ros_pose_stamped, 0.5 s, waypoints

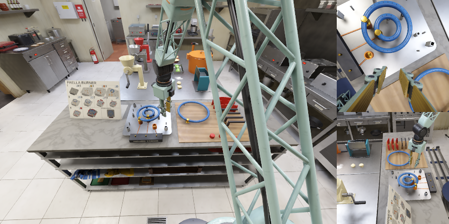R 726 205 138, 9 -4 -100, 80 -59 9, 42. Camera 64 208 726, 74 -2 -67, -3 -100 0
pose: {position: {x: 0.7265, y: 0.2050, z: 0.1377}, orientation: {x: 0.892, y: 0.449, z: 0.031, w: 0.038}}
gripper: {position: 0.0418}

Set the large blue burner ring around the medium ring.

pose: {position: {x: 0.7250, y: 0.0537, z: 0.1067}, orientation: {x: 0.864, y: 0.494, z: 0.046, w: 0.078}}
